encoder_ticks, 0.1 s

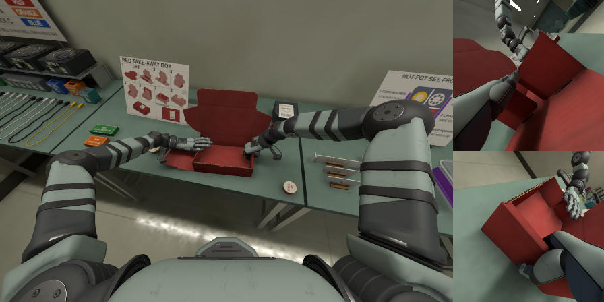R joints 114 24 32 91 9 -26 -93, 508 -115 842, -2 -12 -99, 14 98 -12, 4, tips 11 33 102, 15 49 104, 3 50 102, -10 51 100. L joints 85 39 53 67 -14 -51 -103, 552 137 830, 6 -48 -88, -9 87 -48, 22, tips 40 -90 61, 22 -120 81, 4 -128 85, -15 -122 80. Torso joints 707. Base. Head 0 54. Camera 125 1 1431, 59 0 -81, 0 -100 0
3345,2318,2413,3088,2153,1753,989,4,11,33,102,15,49,104,3,50,102,-10,51,100,3012,2496,2654,2805,1889,1471,870,22,40,-90,61,22,-120,81,4,-128,85,-15,-122,80,707,0,0,2048,2049,2662

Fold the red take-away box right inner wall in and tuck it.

3318,2357,2418,3085,2106,1752,964,0,11,41,99,17,44,102,4,46,100,-10,53,101,3007,2492,2653,2798,1893,1470,872,23,42,-88,63,23,-120,81,4,-127,86,-16,-125,75,707,0,0,2048,2049,2662
